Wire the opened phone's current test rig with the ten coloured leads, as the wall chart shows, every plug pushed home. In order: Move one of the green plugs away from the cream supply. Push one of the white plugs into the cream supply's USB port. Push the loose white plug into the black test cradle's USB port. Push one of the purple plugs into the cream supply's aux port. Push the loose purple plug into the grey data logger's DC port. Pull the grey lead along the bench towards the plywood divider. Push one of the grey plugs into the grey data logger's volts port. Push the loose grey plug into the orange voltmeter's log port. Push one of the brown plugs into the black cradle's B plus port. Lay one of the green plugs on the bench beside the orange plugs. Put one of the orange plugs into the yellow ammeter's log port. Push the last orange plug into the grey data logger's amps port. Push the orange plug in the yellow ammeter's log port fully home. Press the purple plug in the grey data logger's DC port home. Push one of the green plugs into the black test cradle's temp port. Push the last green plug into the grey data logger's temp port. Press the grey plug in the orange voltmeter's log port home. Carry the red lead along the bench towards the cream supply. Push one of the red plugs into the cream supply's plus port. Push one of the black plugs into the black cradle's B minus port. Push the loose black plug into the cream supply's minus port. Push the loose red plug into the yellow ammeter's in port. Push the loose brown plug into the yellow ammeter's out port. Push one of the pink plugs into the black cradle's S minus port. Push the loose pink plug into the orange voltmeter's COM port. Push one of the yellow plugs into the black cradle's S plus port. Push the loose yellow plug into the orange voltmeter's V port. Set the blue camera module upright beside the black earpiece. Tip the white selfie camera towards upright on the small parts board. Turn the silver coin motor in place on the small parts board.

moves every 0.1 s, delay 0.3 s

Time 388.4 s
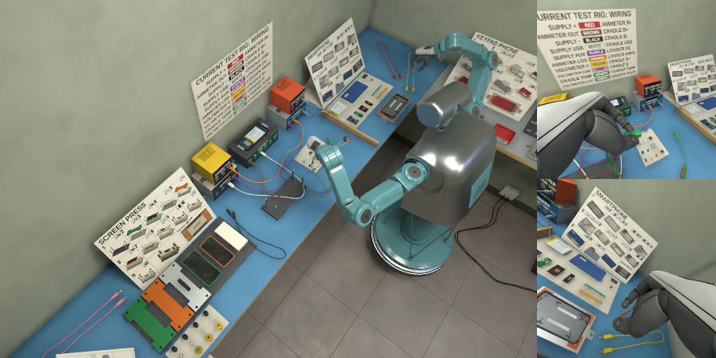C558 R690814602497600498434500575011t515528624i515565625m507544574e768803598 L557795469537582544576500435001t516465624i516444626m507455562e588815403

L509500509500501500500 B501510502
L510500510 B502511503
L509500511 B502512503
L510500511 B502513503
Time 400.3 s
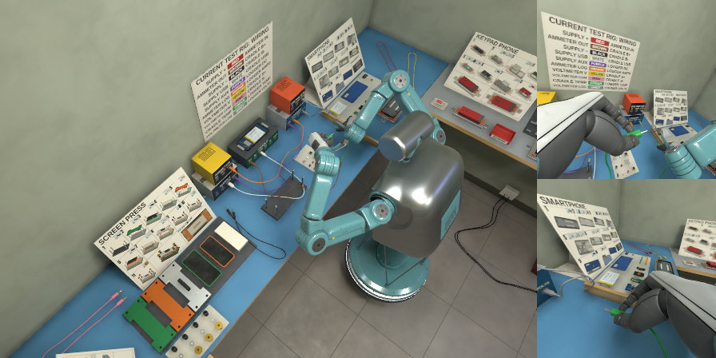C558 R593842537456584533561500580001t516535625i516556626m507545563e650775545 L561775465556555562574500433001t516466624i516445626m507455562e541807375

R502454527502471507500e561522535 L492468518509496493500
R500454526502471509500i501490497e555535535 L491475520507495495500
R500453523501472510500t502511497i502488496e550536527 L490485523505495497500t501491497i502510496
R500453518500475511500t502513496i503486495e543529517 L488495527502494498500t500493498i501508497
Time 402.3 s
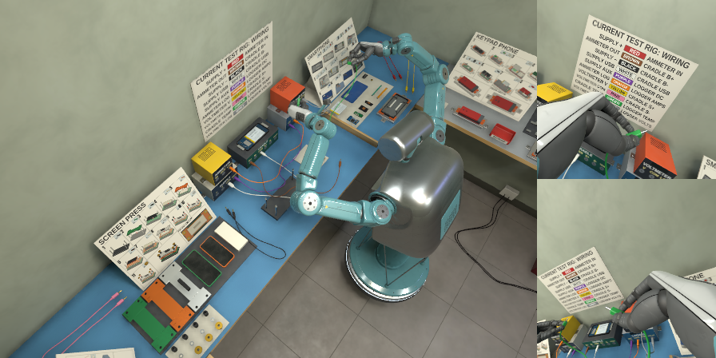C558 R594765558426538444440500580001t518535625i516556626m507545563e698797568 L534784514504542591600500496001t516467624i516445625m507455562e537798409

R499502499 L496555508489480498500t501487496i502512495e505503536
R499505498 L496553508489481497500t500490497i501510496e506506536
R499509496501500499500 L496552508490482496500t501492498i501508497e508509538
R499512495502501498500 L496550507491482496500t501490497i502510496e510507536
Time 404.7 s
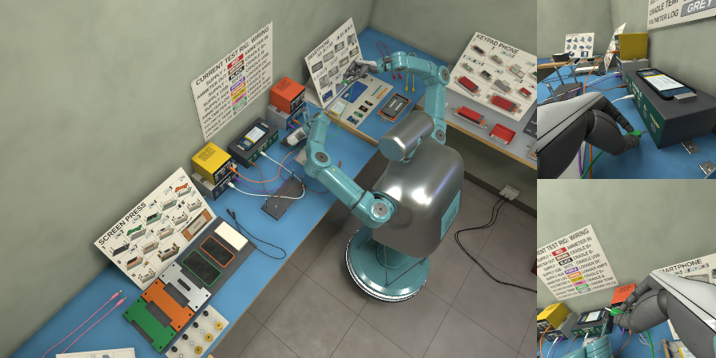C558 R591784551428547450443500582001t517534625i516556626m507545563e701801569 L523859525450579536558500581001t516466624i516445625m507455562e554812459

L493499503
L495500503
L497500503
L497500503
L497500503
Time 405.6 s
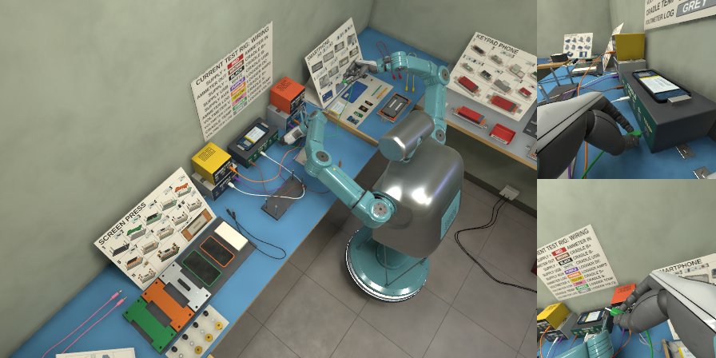C558 R591784551427547450443500582001t517534625i516556626m507545563e701801569 L519859527450579536558500581001t516466624i516445625m507455562e555813460

Lt501489497i502511496
L499500500t502487496i503513495
Lt502484495i503515494
L499501500500504500500t502483494i503517492
L499501501500508500500
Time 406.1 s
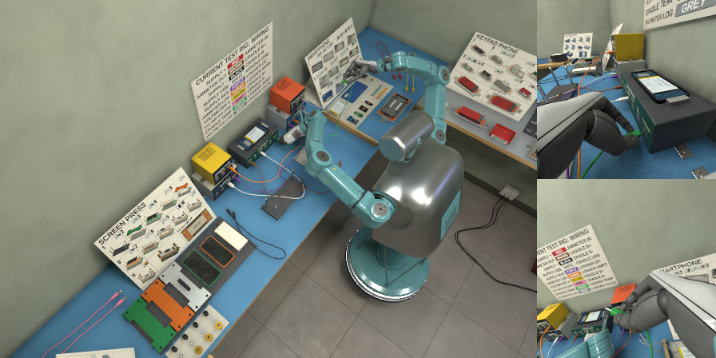C558 R591784551427547450443500582001t517534625i516556626m507545563e701801569 L519859527450579536558500581001t516466624i516445625m507455562e555813460

L499501501500507500500
Li502517493
L499500502
hold
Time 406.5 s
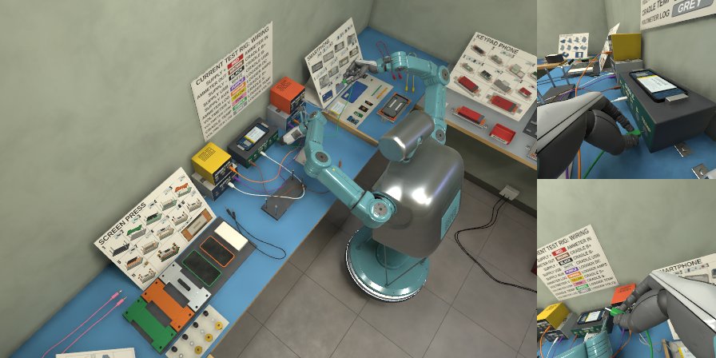C558 R591784550428547450443500582001t517534625i516556626m507545563e701801569 L519859527452579539564500577000t516465624i517445625m507455562e553812458

hold
hold
L497500503t502481493i504521491
L495501505t503473488i506527486m500500501
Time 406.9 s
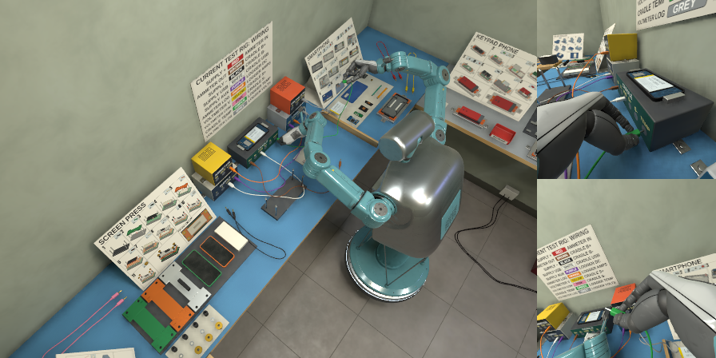C558 R592784551427547450443500582001t517534625i516556626m507545563e701801569 L519859528453579539565501576000t516465624i516445625m507455562e553812458

L494501506t503472488i506528485
L494501507t504472487i506529485
L493501508
L492502508
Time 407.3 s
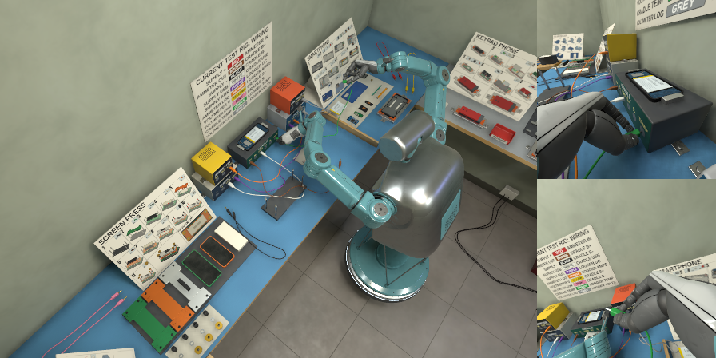C558 R592783550427547450443500582001t517534625i516556626m507545563e701801569 L518859528453579539564501576000t515464624i516445625m507455563e554812459

hold
hold
L499500502
Lt503475489i506530484m500500499
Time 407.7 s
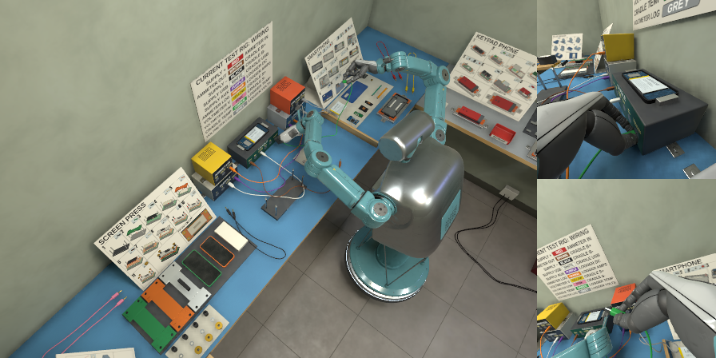C558 R591784551427547450443500582001t517534625i516556626m507545563e701801569 L515859530453579539565501576000t516463623i516444625m507455563e555813460

hold
hold
hold
hold
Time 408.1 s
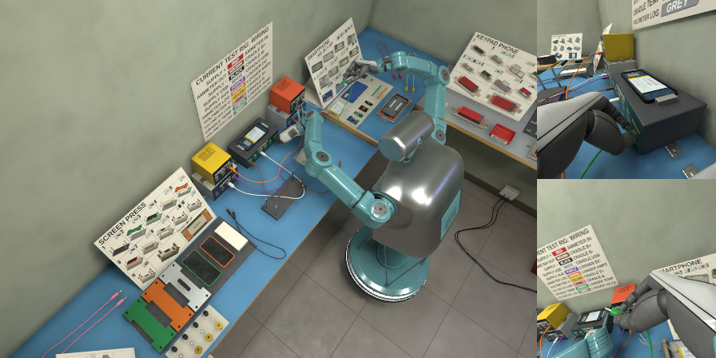C558 R591784550427547450443500582001t517534625i516556626m507545563e701801569 L515859530453579539565501576000t516462623i516446625m507455562e555813460

hold
hold
L501500501t502484494i504519491
L502500500t501496499i501505499
Lt500500499i500499500
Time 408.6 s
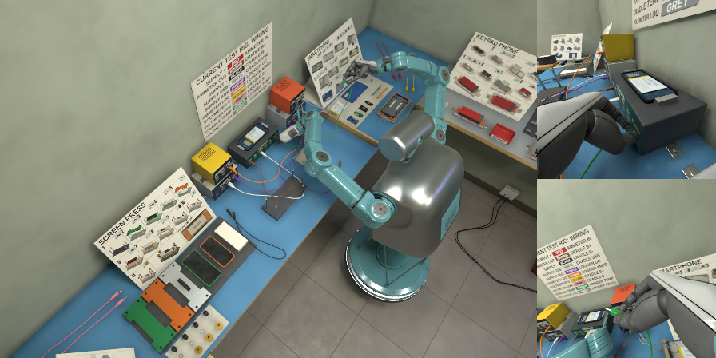C558 R591784550427547450443500582001t517534625i516556626m507545563e701801569 L515859530453579539565501576000t516462623i516446625m507455562e555813460

L502500500t500500499
L504500498501500500500t500501500i500500499
L506500496502500501500t500501500i500500499
L507500495502500502500t499507501i499495499m500500502
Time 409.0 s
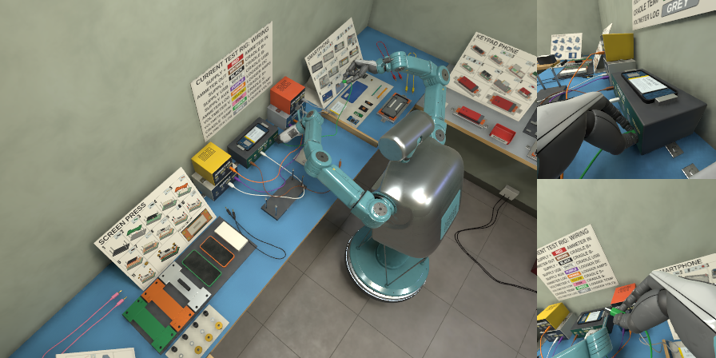C558 R591784551427547450443500582001t517534625i516556626m507545563e701801569 L516859530453579540565500576000t517464623i516442626m507455562e555813460

R500500500 L506500495501500502500t499508501i499493499m500501507
L504500497t499506501i499493499m500501505
Li500496500m499501507
Li500500501m499500505
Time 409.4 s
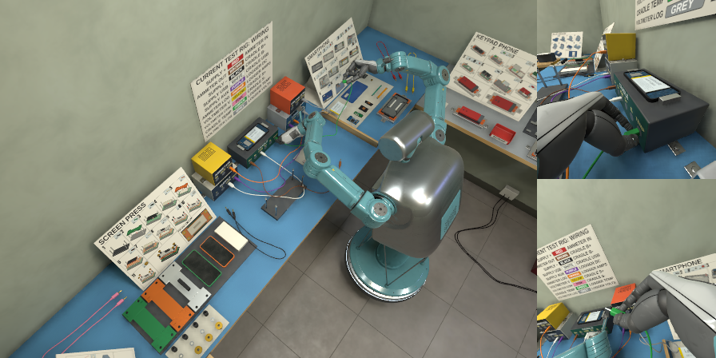C558 R591784551428547450443500582001t517534625i516556626m507545563e701801569 L518859529451577541565500576005t516467624i515439625m507455563e553812458

Lm499500505
L501499499m500500502
R500503498501501499500 L504493496m500500502
R500508497501502497500 L508486491500501500500
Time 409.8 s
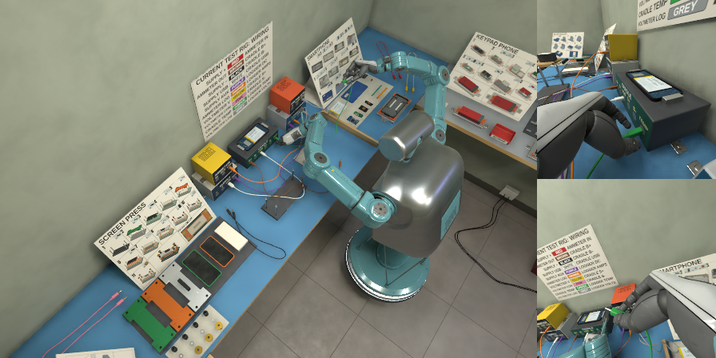C558 R591784551427547450443500582001t517534625i516556626m507545563e701801569 L519859528451577541565500576012t515472624i515433626m506457571e553812458

R500514494503502495500 L510479481497506500500
R500520492504503494500 L511476471494512499500m500500501
R499526490505504493500e498495499 L509474460491518499500e480464453
R499530489506506491500 L507474453488523498500e481462441
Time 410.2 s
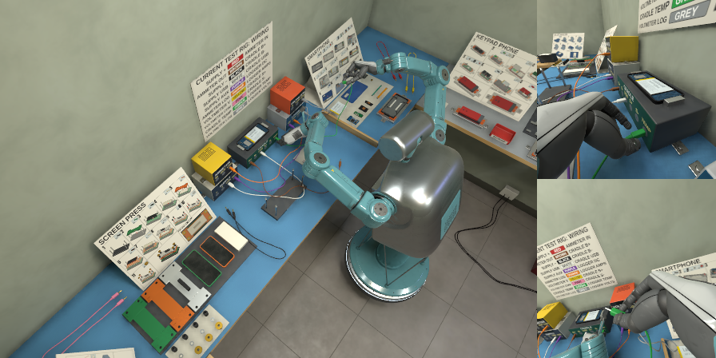C558 R591787550428551452445500583001t517534625i516556626m507545563e700801569 L522854524452577542568501574011t515472624i515435626m506457574e550808453

R499532488506507490500 L507473446485527498500
R498534488505507490500 L507472443484529498500
R498535489505507490500 L507471442484530498500
R498534490505508490500 L508470443484530497500
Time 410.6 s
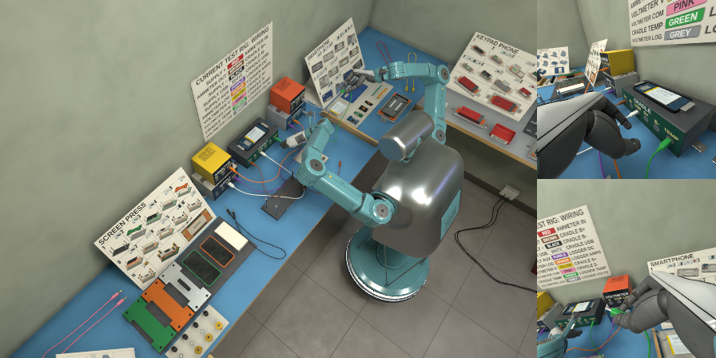C558 R591798546431561461450500587001t517534625i516556626m507545563e698798569 L525845508465583543584509553011t515472624i515435626m506457574e542794430

R497532491504509491500e480489498 L507470443484530497500
R495530493503511492500 L507471443484531498500e507513426
R494530496502514493500 L508471443484531498500e508523435
R491531499502517493500 L508471444484530498500e509526447
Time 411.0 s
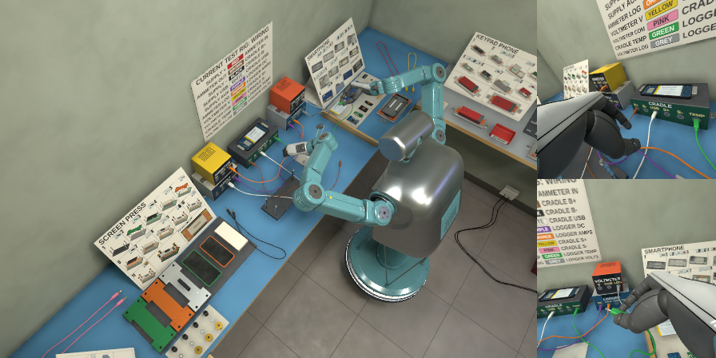C558 R591813542437572473460500592001t516534625i516556626m507545563e691795569 L529833484484593534599513510011t515472624i515435626m506457574e540791397

R489531501502521493500 L507472447485529498500e511522457
R487530502501523493500t500510497i502489496 L507475452487526498500e510517470
R485529503500523494500t500512496i502487495 L505481464490520498500e507511481
R484529505500523496500t500510497i502489496 L503488477492513498500e503506491
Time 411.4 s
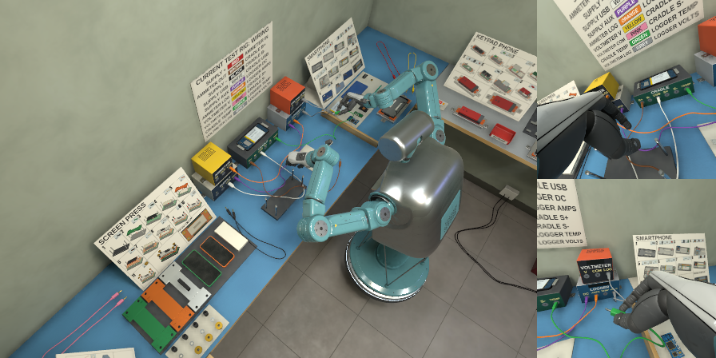C558 R588826541440579488481500598001t516534625i516556626m507545563e676791566 L533821460497599516593508465011t515472624i515435626m506457574e544800373

R484526506500521498500t500509498i501491497 L502494488496507499500
R483524506500519499500
R480521509501518501500t501509497e467503483 L500500500499500500500
R477520512502518503500e470500481
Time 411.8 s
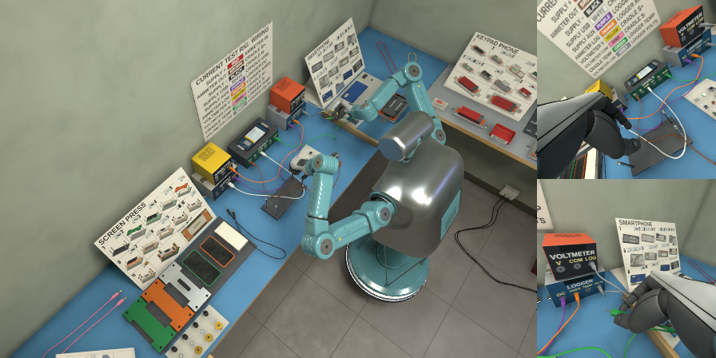C558 R581840544446583510518500598001t516534625i516555626m507545563e656790560 L535814445502600504581501441011t515472624i515435626m506457574e546804367

R476518514502517505500t502510497i502490496
R475518515502515505500t501512496i502488495
R476516514502512505500t502514496i503486495
R479513512502509504500t502516495i503485494
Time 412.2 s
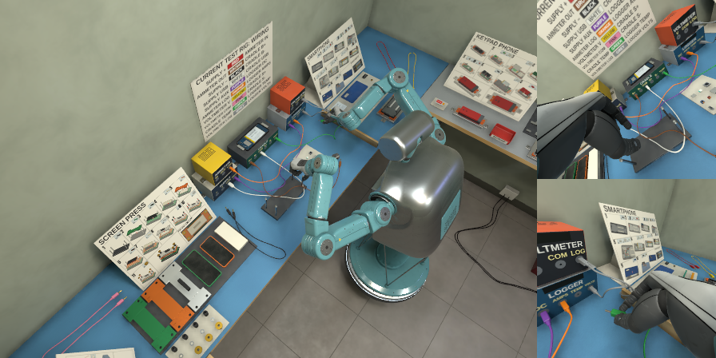C558 R573847549448582523540500591001t515534624i516556626m507545563e643793553 L535814445502600503581500441011t515472624i515435626m506457574e546804368

R482510511502505502500t502517494i503483493
R483510510501503501500t501515495i501484494
R484509509501502501500t501513496i501486495
R485508509t501509498i501491497
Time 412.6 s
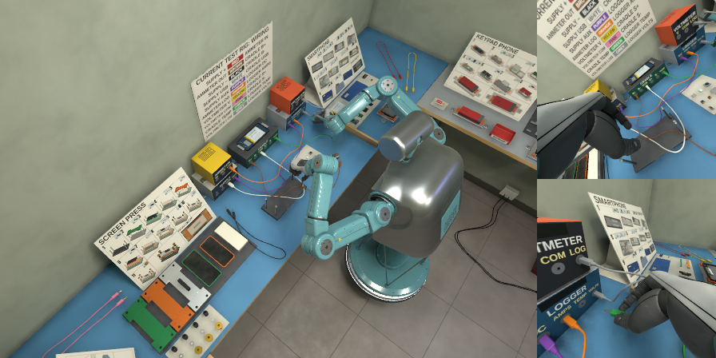C558 R563853555448578534555500584000t515535624i518555626m507545563e634799549 L535814445502600503581500441011t515472624i515435626m506457574e546804368

R487507508501501501500i502490497
R489506507
R492505504500501501500t501510497e496510499
R495503503
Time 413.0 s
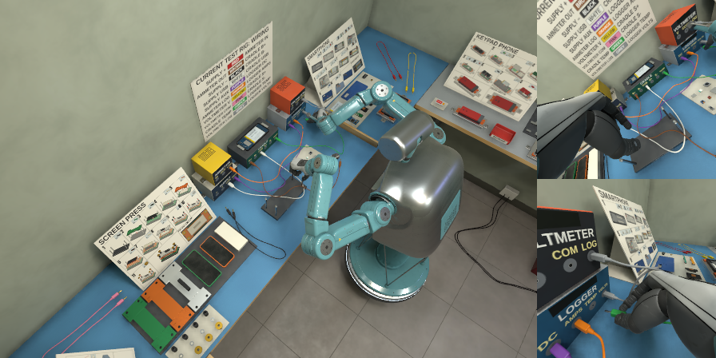C558 R556857559448577537558500582001t515535625i516556626m507545563e630803546 L535814445502600503581500441011t515472624i515435626m506457574e546804368

hold
hold
hold
R500499502500507500500
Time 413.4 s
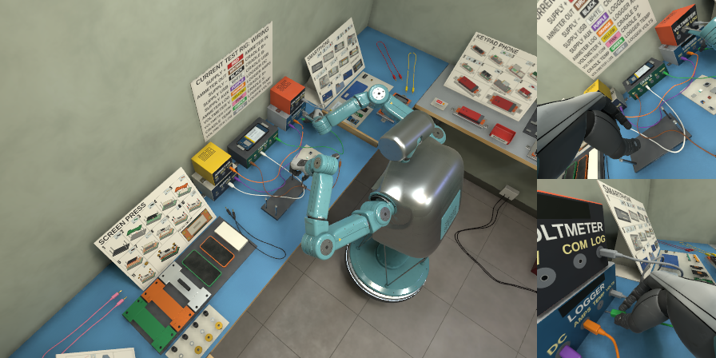C558 R554859561448577537558500581001t515535625i517556626m507545563e629806545 L535814445502600503581500441011t515472624i515435626m506457574e546804368

R499498504499512499500
R498499503499509499500
R497500503
R497500503t501510497i501489496
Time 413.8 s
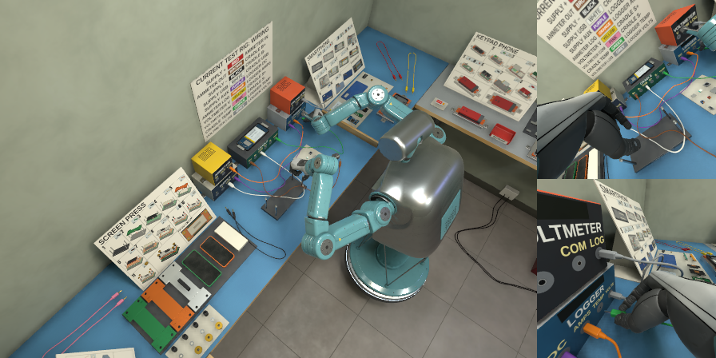C558 R554858562452577541565500576001t515535625i517556626m507545563e626807543 L535814445502600503581500441011t515472624i515435626m506457574e546804368

R497500503
R497500503
R497500503
R496500502
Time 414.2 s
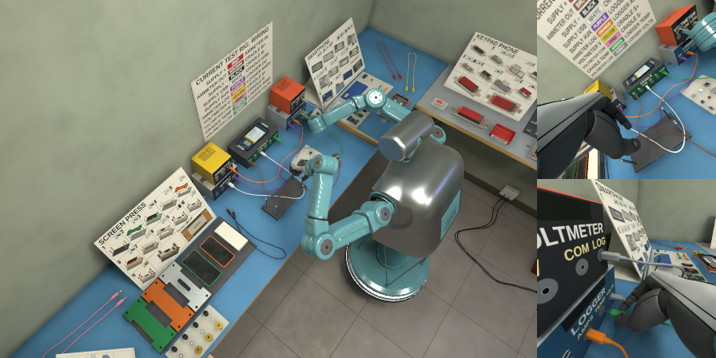C558 R552858563453577543567500574001t515535625i516556626m507545563e625808542 L535814445502600503581500441011t515472624i515435626m506457574e546804368

R497500502
R498500502
hold
Rt502512497i502487496
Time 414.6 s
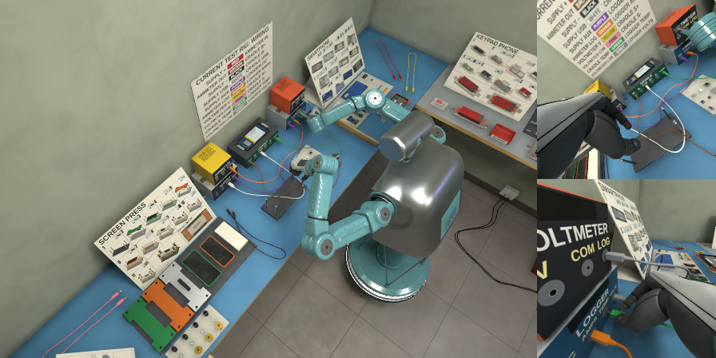C558 R551858564453577543567500574001t514535625i516556626m507545563e624808541 L535814445502600503581500441011t515472624i515435626m506457574e546804368

Rt503514496i503485495
Rt503517494i503483493
R498501499500498500500t503519493i503480492
R497502497501496501500t503521493i503479491
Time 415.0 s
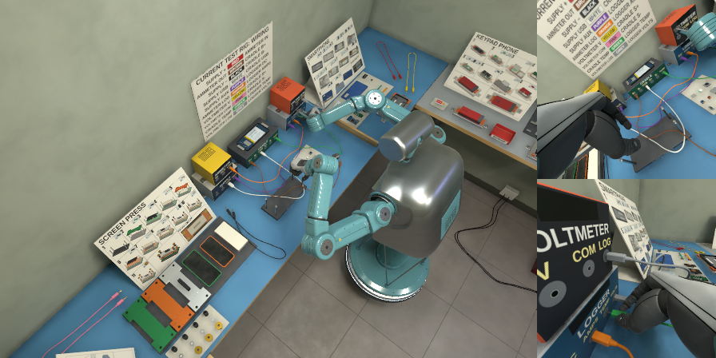C558 R551858564453577543567500574000t513535625i516556626m507545563e624808541 L535814445502600503581500441011t515472624i515435626m506457574e546804368

R497501498t503520493
R497501498
hold
hold
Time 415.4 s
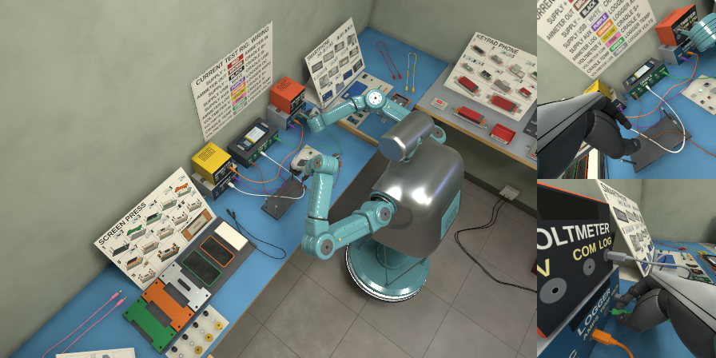C558 R551858564451576542565500576000t511537624i520555626m507545563e625808541 L535814446502600503581500441011t515472624i515435626m506457574e546804368

hold
hold
R498501499
R497501499
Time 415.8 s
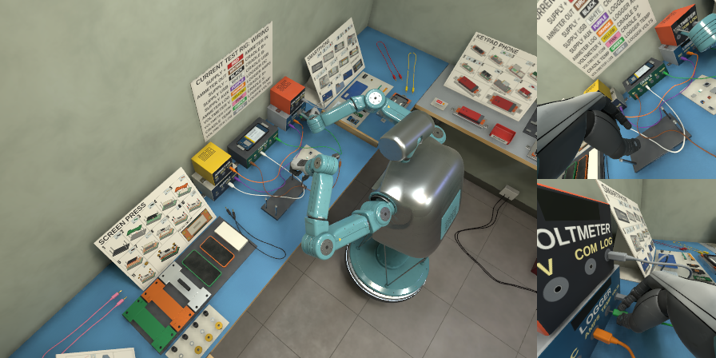C558 R550858564451576542565500576000t511536624i519555626m507545563e625808541 L535814445502600503581500441011t515472624i515435626m506457574e546804368

hold
R497502500
L499500500
R497502500
hold
